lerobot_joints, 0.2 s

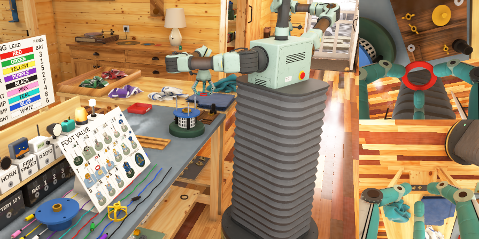R joints -8 116 15 98 -100 112 67, 372 -501 1170, 0 0 -100, 0 100 0, 30, tips 0 -23 146, 20 12 147, -20 12 147. L joints 83 32 -88 112 -132 111 -1, 447 116 948, 0 0 -100, 71 -71 0, 47, tips 0 32 134, 27 -16 133, -27 -16 134. Torso joints 397. Base. Camera -1099 1511 1601, 73 -58 -36, -62 -78 -1
{"right_j1.pos": -7.8, "right_j2.pos": 116.3, "right_j3.pos": 15.3, "right_j4.pos": 98.2, "right_j5.pos": -100.1, "right_j6.pos": 112.5, "right_j7.pos": 67.4, "right_grip.pos": 21, "right_thumb_x.pos": 0.0, "right_thumb_y.pos": -22.7, "right_thumb_z.pos": 146.2, "right_index_x.pos": 20.0, "right_index_y.pos": 11.6, "right_index_z.pos": 146.5, "right_middle_x.pos": -20.0, "right_middle_y.pos": 11.6, "right_middle_z.pos": 146.5, "left_j1.pos": 83.4, "left_j2.pos": 32.2, "left_j3.pos": -87.8, "left_j4.pos": 112.0, "left_j5.pos": -131.7, "left_j6.pos": 110.7, "left_j7.pos": -1.1, "left_grip.pos": 33, "left_thumb_x.pos": 0.0, "left_thumb_y.pos": 31.9, "left_thumb_z.pos": 134.1, "left_index_x.pos": 26.6, "left_index_y.pos": -15.6, "left_index_z.pos": 133.3, "left_middle_x.pos": -27.3, "left_middle_y.pos": -15.8, "left_middle_z.pos": 133.7, "t1.pos": 396.8, "forward.pos": 0.0, "left.pos": 0.0, "turn_left.pos": 0.0}

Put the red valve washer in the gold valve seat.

{"right_j1.pos": -7.8, "right_j2.pos": 116.3, "right_j3.pos": 15.3, "right_j4.pos": 98.2, "right_j5.pos": -100.1, "right_j6.pos": 112.5, "right_j7.pos": 67.4, "right_grip.pos": 21, "right_thumb_x.pos": 0.0, "right_thumb_y.pos": -22.8, "right_thumb_z.pos": 146.2, "right_index_x.pos": 19.4, "right_index_y.pos": 11.0, "right_index_z.pos": 147.1, "right_middle_x.pos": -19.5, "right_middle_y.pos": 11.0, "right_middle_z.pos": 147.0, "left_j1.pos": 87.8, "left_j2.pos": 41.4, "left_j3.pos": -87.8, "left_j4.pos": 118.5, "left_j5.pos": -127.6, "left_j6.pos": 111.6, "left_j7.pos": -9.5, "left_grip.pos": 22, "left_thumb_x.pos": 0.0, "left_thumb_y.pos": 28.9, "left_thumb_z.pos": 133.0, "left_index_x.pos": 23.4, "left_index_y.pos": -13.3, "left_index_z.pos": 132.2, "left_middle_x.pos": -23.1, "left_middle_y.pos": -13.0, "left_middle_z.pos": 131.7, "t1.pos": 396.7, "forward.pos": 0.1, "left.pos": -0.2, "turn_left.pos": 0.0}
